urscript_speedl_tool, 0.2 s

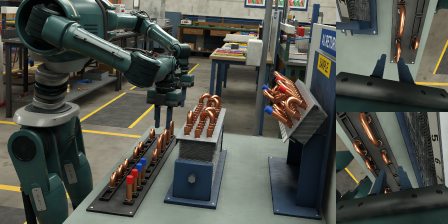R 7 398 1614, 1 100 0, 94 -1 -35, 29. L 63 376 1908, 0 100 -1, -94 0 34, 29. Base. Camera 536, 1 21 98, 100 -6 0

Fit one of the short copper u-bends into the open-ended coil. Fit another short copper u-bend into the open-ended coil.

speedl(in_tool([0.021, -0.073, 0.167, 0.04, 0.01, -0.58]), a=5) # right
rq_move(187) # right
speedl(in_tool([-0.065, 0.080, 0.136, -0.03, -0.01, -0.59]), a=5) # left
rq_move(187) # left
set_base([0.000, 0.000, 0.00])
